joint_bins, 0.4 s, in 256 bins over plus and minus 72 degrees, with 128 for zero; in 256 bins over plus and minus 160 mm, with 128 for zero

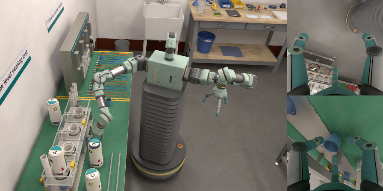R joints 91 34 -119 79 97 -89 29, 599 -353 53, 16 -42 -89, 66 72 -22, 67, tips 0 -41 146, 36 21 146, -36 21 147. L joints 151 75 -113 118 -121 150 -121, 304 400 389, 0 0 -100, -26 -97 0, 142, tips 0 82 147, 71 -41 147, -71 -41 147. Torso joints 356. Base. Camera 1635 355 1447, -74 -24 -63, -35 94 5

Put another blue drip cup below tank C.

129 122 123 132 126 121 144 75 128 139 128 118 122 128 139 123 128 128 128 128 128 128 128 128 255 128 128 128 128 128 128 128 128 128 128 128 128 128
